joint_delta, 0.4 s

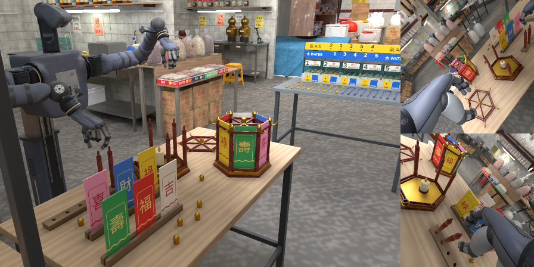R joints 93 77 -93 131 65 -62 46, 460 -260 216, 0 0 -100, 97 26 0, 36, tips 15 21 125, 24 72 125, 6 73 125, -10 40 66, -21 39 60. L joints 92 77 -54 111 101 -89 7, 448 338 413, 0 0 -100, -87 50 0, 40, tips 15 -19 125, 24 -75 126, 6 -74 125, -10 -40 66, -22 -39 59. Torso joints 729. Base. Camera 1222 -1136 652, -36 87 -34, 93 38 -1

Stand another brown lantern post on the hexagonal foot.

R478497491496471519510491t500505500i500496500m500495500r500500500l501500500 L500499500500500500500500t500500500i500500500m500500500r500500499l500500500 B500500500
